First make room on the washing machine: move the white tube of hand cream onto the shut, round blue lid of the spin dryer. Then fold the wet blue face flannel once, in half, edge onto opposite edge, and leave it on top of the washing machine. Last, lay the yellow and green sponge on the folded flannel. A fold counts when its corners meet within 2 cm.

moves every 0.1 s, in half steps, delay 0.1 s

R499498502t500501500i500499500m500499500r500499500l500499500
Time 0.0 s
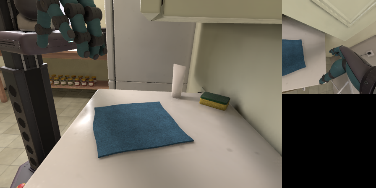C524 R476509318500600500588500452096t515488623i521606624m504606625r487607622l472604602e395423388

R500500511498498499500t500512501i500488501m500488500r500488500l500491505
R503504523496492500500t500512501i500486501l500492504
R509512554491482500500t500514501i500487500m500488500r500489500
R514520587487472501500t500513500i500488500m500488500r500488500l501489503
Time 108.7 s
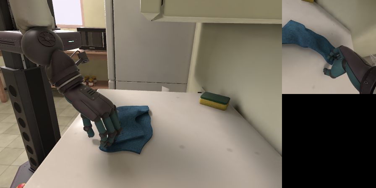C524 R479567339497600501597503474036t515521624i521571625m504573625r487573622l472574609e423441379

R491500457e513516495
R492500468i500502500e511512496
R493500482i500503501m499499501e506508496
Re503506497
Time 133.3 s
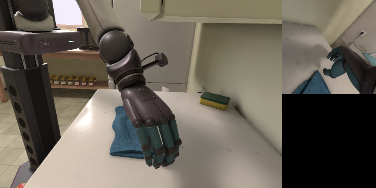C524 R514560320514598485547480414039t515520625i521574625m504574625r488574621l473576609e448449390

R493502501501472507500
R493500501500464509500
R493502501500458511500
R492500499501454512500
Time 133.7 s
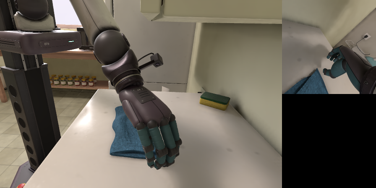C524 R513561320513598487560482422039t515520625i521574625m504574625r488574621l473576609e441450384

R492502499501454512500
R491500500501454512500
R491500500501454512500
R491500500501454512500
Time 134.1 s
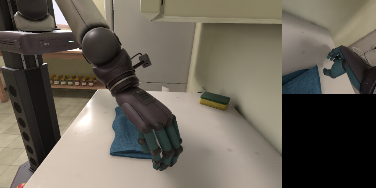C524 R512561320509599490579487440039t515520625i521574625m504574625r488574621l473576609e434452378

R491502500501454512500
R493502501501454512500
R493502501502454510500
R493502501501454512500
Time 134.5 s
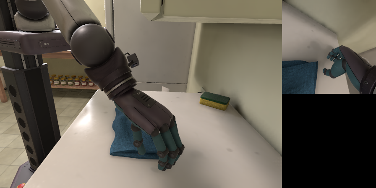C524 R511562320504600493592493462039t515520625i521574625m504574625r488574621l473576609e429455374

R495502502501454512500
R495502502501454512500
R495504502501454512500
R493506501501456512500
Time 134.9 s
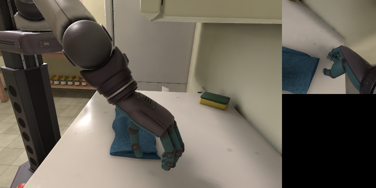C524 R510562320499600494599500487039t515520625i521574625m504574625r488574621l473576609e429461372

R492516503502464510500
R493528506501474507500
R493532506501484503500
R495528506
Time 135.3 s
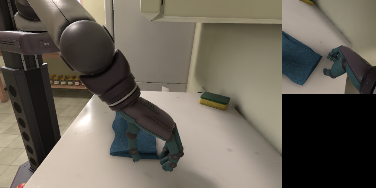C524 R509565320495600494600505507039t515520625i521574625m504574625r488574621l473576609e430467370

R496516509
R496508514
R496502518
R494500517
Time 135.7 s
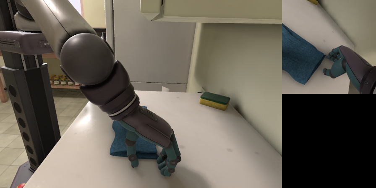C524 R508568321495600494599505509039t515520625i521574625m504574625r488574621l473576609e429467370

R494500519
R494500517
R495500515
R499498508
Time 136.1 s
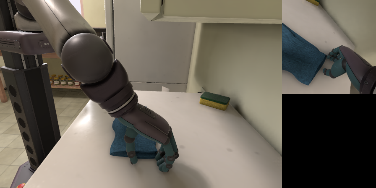C524 R508568324496600494599505509039t515520625i521574625m504574625r488574621l473576609e428465370

R500496500
R501494492
R501484487
R501472487
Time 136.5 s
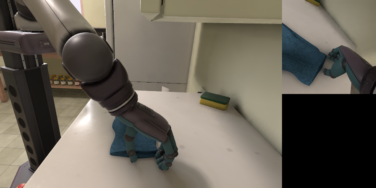C524 R508568324495600495599505509039t515520625i521574625m504574625r488574621l473576609e429466370

R500462491
R498460495
R499466497
R498476499
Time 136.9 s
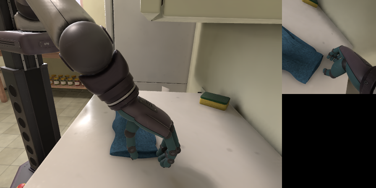C524 R508563322495600494599505509039t515520625i521574625m504574625r488574621l473576609e428463371

R500486500
hold
R499496502
hold
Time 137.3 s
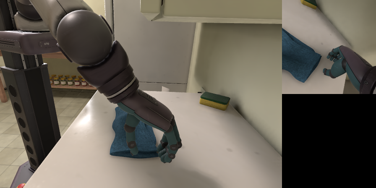C524 R508561322495600494599505509039t515520625i521574625m504574625r488574621l473576609e428462371

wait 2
R500498515498500499500t500494500i500506500m500506500r500506500l500506500
R503496532495500498500t500482500i500518500m500518500r500516501l500517499
R510492566486500496500r500516500
R515488594479500493500r500511500l500509498
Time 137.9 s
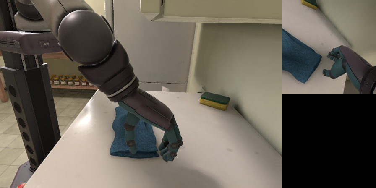C524 R508561324496600493600505509062t515508625i521586626m504586625r487585622l472589609e427458372

R518488617474500490500
R520488627472498490500
R521490630472498490500
R525492630474498490500
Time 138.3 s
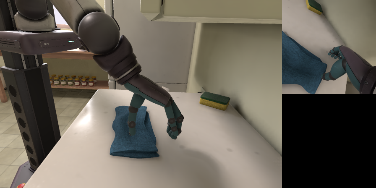C524 R512559341501598479600501508075t515502625i521592625m504592625r487592622l473592608e426447377

R531496628474498490500
R534498625472500490500
R538500625472500490500e559480550
R539502623472500490500e568488554
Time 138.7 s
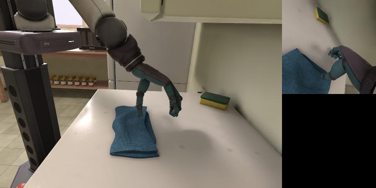C524 R517558361506593465600497509075t515502625i521592625m504592625r487592622l473592608e433441384

R542504622472498490500e574496559
R544506618474498490500
R543506609475498491500
R540506597477500492500
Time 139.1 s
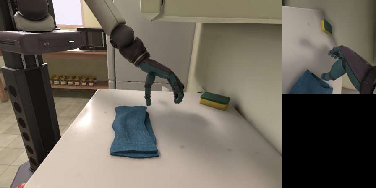C524 R524559380512587451599492511075t515502625i521592625m504592625r487592622l473592608e445441394

R530504575482500492500
R520502553487500494500
hold
R503500512
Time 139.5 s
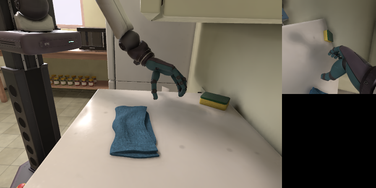C524 R529559391515581443599490512075t515502625i521592625m504592625r487592622l473592608e452442402

R498500504
hold
hold
R498498499
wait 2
Re493504497
Re489506500
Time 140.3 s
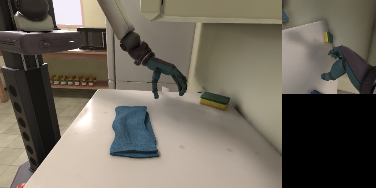C524 R530560392515581443599490512075t515502625i521592625m504592625r487592622l473592608e453442402

Re488506503
R498496499e488504508
Re487504510
R497496501e485506513
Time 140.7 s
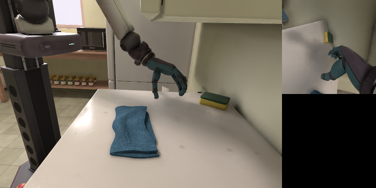C524 R530560392515581443599490512075t515502625i521592625m504592625r487592622l473592608e451443403

Re483508514
Re481508518
Re480510520
Re479512521
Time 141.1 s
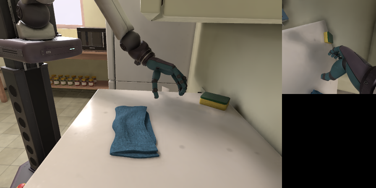C524 R530559392515581443599490512075t515502625i521592625m504592625r487592622l473592608e448444405

Re477512522
Re476514524
Re475516526
Re474518528
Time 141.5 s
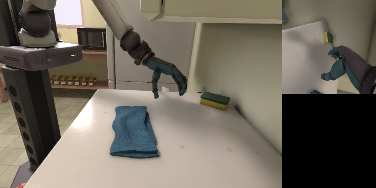C524 R530559392515581443599490512075t515502625i521592625m504592625r487592622l473592608e444446409

Re474518530
Re473520532
Re472522533
Re473524536
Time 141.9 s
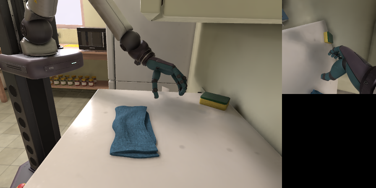C524 R530559392515581443599490512075t515502625i521592625m504592625r487592622l473592608e439449414

Re473524536
Re473524536
R498498499e475526537
Re475528537
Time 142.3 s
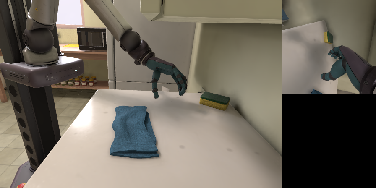C524 R530559392515581443599490512075t515502625i521592625m504592625r487592622l473592608e435453419

Re476530540
Re476532540
Re477532542
Re479534543
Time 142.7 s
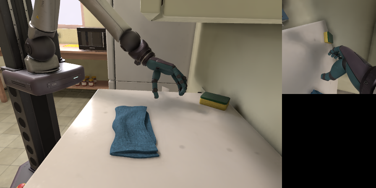C524 R530559392515581443599490512075t515502625i521592625m504592625r487592622l473592608e431458426

Re480536546
Re480538546
Re479540541
Re477542531
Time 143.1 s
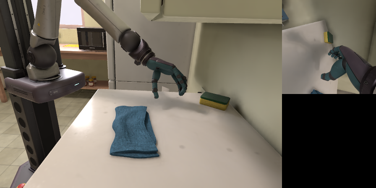C524 R530559392515581443599490512075t515502625i521592625m504592625r487592622l473592608e427464433

Re477538516
Re479534504
Re480528495
R498500499e482526492
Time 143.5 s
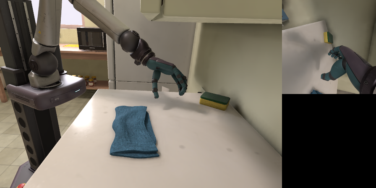C524 R530559392515581443599490512075t515502625i521592625m504592625r487592622l473592608e424469435

Re484522491
hold
R496500498e490514493
Re494512495
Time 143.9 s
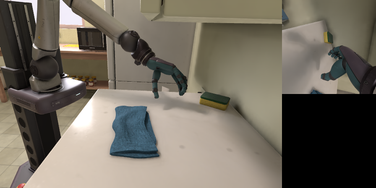C524 R530559392515581443599490512075t515502625i521592625m504592625r487592622l473592608e421472434

hold
hold
hold
hold
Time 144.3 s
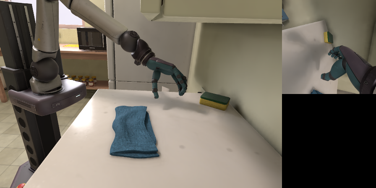C524 R530559392515581443599490512075t515502625i521592625m504592625r487592622l473592608e421473433

R505500502499496497500t500493500i500508500m500507500r500507500l499507497
R513500506498490495500t500488499i500511500m500513501r500513500l500510496
R519500506494486493500l499509496
R523498508495486491500i500504499l499506497
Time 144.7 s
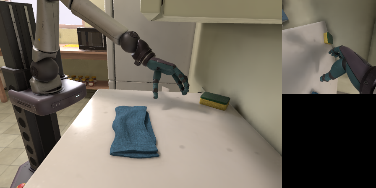C524 R532559393519580443598488516096t515491624i521603625m504603626r487604622l472600605e422474434

R523498508495486491500e517504510
R523500508495484491500e511506490
R523500508494484493500e503508460
R531502509493478490500e498516422
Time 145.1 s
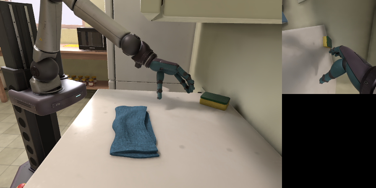C524 R536560394527577442596484524096t515489624i521604625m504605626r487605622l472603603e424475434

R542498514490472487500e496526391
R552496517490466483500e497540369
R562492519489460480500e501554360
R565492520488458482500e509562368
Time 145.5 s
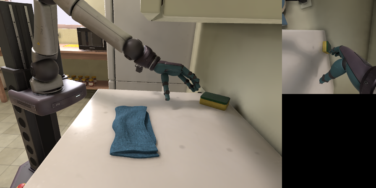C524 R544560397542572444589480541096t515489624i521604625m504605626r487605622l472603603e424479416

R568490519487454490500e518564392
R568492519486454496500
R571494518487452501500
R568496519486454502500
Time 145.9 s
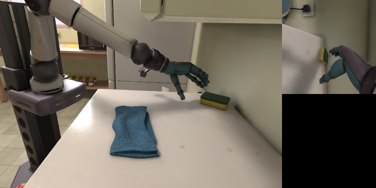C524 R556559400558566452575480563096t515489624i521604625m504605626r487605622l472603603e427489401

R563496515488458503500
R551498514488464503500
R537498510492474503500
R522498505495482502500
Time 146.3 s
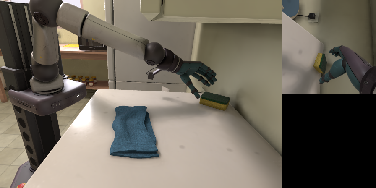C524 R566558403566564461561486578096t515489624i521604625m504605626r487605622l472603603e434496397

R510498502
hold
hold
hold
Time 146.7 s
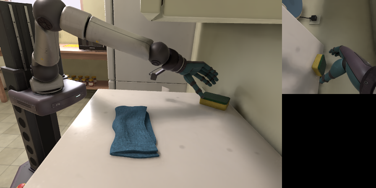C524 R567558403567564463557487581096t515489624i521604625m504605626r487605622l472603603e435498396

R503504497499500502500t500507501i500495501m500497499r500496500l501497502
R510512493500502504500t500515501i500485501m500489500r500489500l501491504
R518522488501502512500m500489500r500489500
R527530484502502514500t500510500i500489500m500488500r500489500l500493503
R531534481502502516500t500510500i500489500m500489500r500489500l500488503
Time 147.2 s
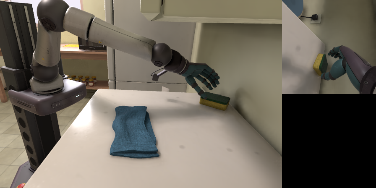C524 R570561402563568463558490580071t515505625i521589626m504592626r487593622l472594607e439499398

R531536479500500515500t500511500i500490500m500488500r500489500
R525530483501500513500t500504500i500496500m500494500r500490500
R518524488t500503500i500496500m500495500r500495500l500496500
R510516491m500496500r500497500
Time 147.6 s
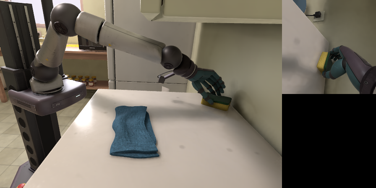C524 R574566399558572463559494580056t514511625i521582626m504582625r488580622l473582610e446503401

hold
R500506496499500502500t501504500
hold
Rt501501500r500495500l500495500
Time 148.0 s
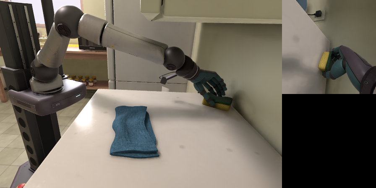C524 R575567399557573463559494580053t514512625i521580626m504580626r488579622l473581610e447503402

Rt502506499i500496499m500497499
Rt502511499i500493499m500496499r500495500
Rt502512499i500493499m500496499l500498500
Rt502511499i500493500m500496500r500498499l500498500
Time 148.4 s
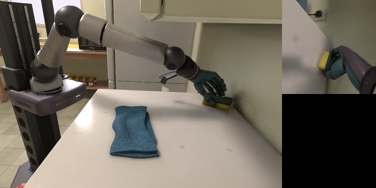C524 R575567399557573463559495580046t514516624i521577625m504577625r488573622l472575610e447503402

Rm500496500r500498500l500497500
Rt501505500i500495500r500498500
Rt501503500r500497500l500498500
R496500500t501502500i500497500l500498500
R489492500501500498500t501502500
R477480496500500496500t501502500
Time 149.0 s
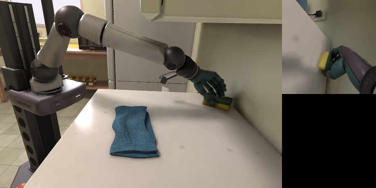C524 R575567399557573463559495580046t514515624i521577626m504576625r488570622l472572610e447503402

R461464494500502491500t501502500
R441458485500508491500t501502500i500497499
R424460475499518493500
R410474462501524498500i500498500
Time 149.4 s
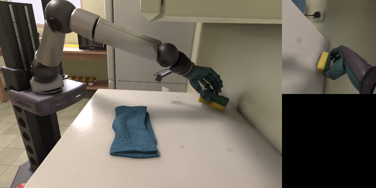C524 R568561397559570460562492578048t515513624i521577625m504575625r488569622l472571610e438497400

R405484453500530500500
R402490450502532501500
R401494447501532503500t500503500
R401496447501532503500
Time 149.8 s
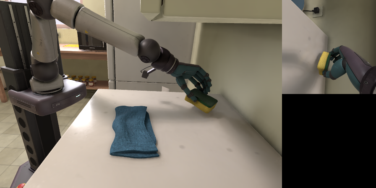C524 R552559389552571452574492567049t515513624i521578626m504575625r488569622l472571610e426487403

R402496445501532503500
R402494445501532503500
R402494445501532503500
R403494448501532503500
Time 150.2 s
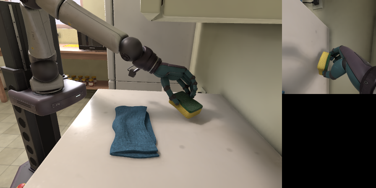C524 R536559380542571444585492553049t514512624i521578626m504575625r488569622l472571610e416480408

R403496448501532503500
R404494446501532503500
R402494445501532503500
R402494445501532503500
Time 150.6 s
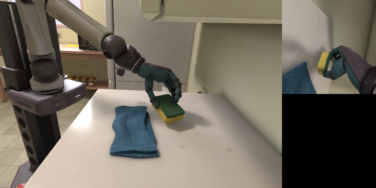C524 R521558371530572438593493537049t514512624i521578626m504575625r488569622l472571610e409475416

R402496445499532502500
R407496449499530502500
R414496453501528503500
R428496461501524503500
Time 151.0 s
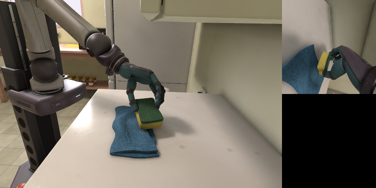C524 R506558362519573434598494521049t514512624i521578626m504575625r488569622l472571610e404472423

R447496472502518501500
R466498483
R481498489
hold
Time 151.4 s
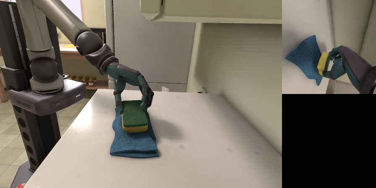C524 R499557358513573433599494513049t514512624i521578626m504575625r488569622l472571610e402471426

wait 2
R497502501
R497506501
R499510502
R498514504
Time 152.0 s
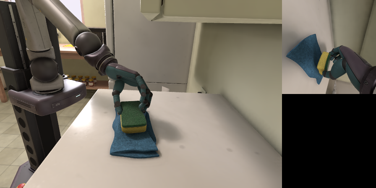C524 R498558358513573433599494513049t514512624i521578626m504575625r488569622l472571610e402471426

R498518504
R498518504
R497514501
R497510501
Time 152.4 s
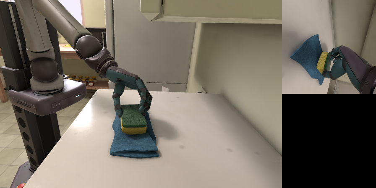C524 R499561359513573433599494513049t514512624i521578626m504575625r488569622l472571610e403472424

Rm500499500
Rt501503500
hold
hold
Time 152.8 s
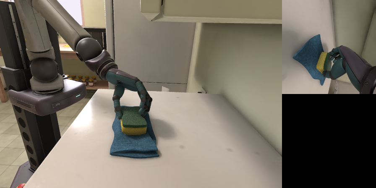C524 R498562359513573433599494513049t514512624i521578626m504575625r488569622l472571610e403472423

Rt501501500i500499500m500501501r500503500l500503500
Rt501494501i500508501m500510501r500514501l499513500
Rt501485500i500517500m500520500r500521502l499523497
Rt501484500i500518499m501520500r500523500l500523495
Ri500513499m501515499r500516499
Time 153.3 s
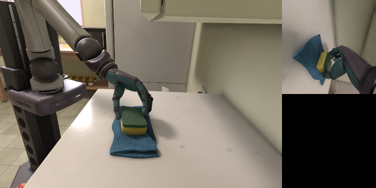C524 R498562359513573433599494513073t515502625i521591626m504590626r488587623l471590608e403472423

Rm500506499r500509498
Ri500501500r500504499
hold
hold
